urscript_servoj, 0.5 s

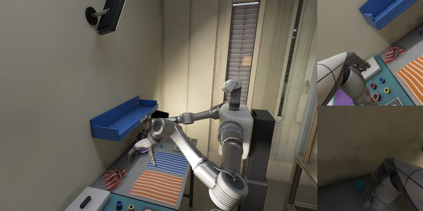R joints 55 35 -46 63 -156 56 -88, 845 -192 29, 35 31 -88, 75 -66 7, 24, tips 14 23 134, 16 79 135, 7 47 80, -11 44 71. L joints -1 85 23 133 77 -81 41, 489 465 315, 0 0 -100, -100 0 0, 104, tips 9 10 133, 25 -112 135, 7 -113 135, -11 -113 131. Torso joints 753. Base. Camera 159 1179 831, 31 -91 -28, -95 -32 -1
servoj([0.9624, 0.6039, -0.8100, 1.1007, -2.7216, 0.9747, -1.5335]) # right
rq_move(195) # right
set_thumb([0.014, 0.023, 0.134]) # right
set_index([0.016, 0.079, 0.135]) # right
set_middle([0.007, 0.047, 0.080]) # right
set_ring([-0.011, 0.044, 0.071]) # right
servoj([-0.0177, 1.4847, 0.4009, 2.3191, 1.3415, -1.4224, 0.7172]) # left
rq_move(0) # left
set_thumb([0.009, 0.010, 0.133]) # left
set_index([0.025, -0.112, 0.135]) # left
set_middle([0.007, -0.113, 0.135]) # left
set_ring([-0.011, -0.113, 0.131]) # left
set_torso([0.753])
set_base([0.000, 0.000, 0.0000])

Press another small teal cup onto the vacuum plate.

servoj([1.0400, 0.5663, -0.9145, 0.9929, -2.6884, 0.9185, -1.4822]) # right
rq_move(211) # right
set_thumb([0.014, 0.025, 0.135]) # right
set_index([0.016, 0.077, 0.136]) # right
set_middle([0.007, 0.048, 0.080]) # right
servoj([-0.0193, 1.4830, 0.3998, 2.3210, 1.3385, -1.4216, 0.7180]) # left
set_torso([0.754])
set_base([0.000, 0.000, 0.0001])
